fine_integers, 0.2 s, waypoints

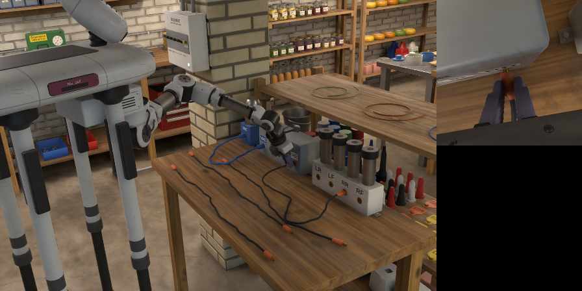R 840 -156 53, 40 -8 -91, -24 -97 -2, 15. Base. Camera -484 -1316 858, 59 71 -38, 75 -66 -6
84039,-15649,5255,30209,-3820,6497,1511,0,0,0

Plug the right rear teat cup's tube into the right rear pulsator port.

85602,-16071,5041,30102,-3807,6912,12,0,-1,-1
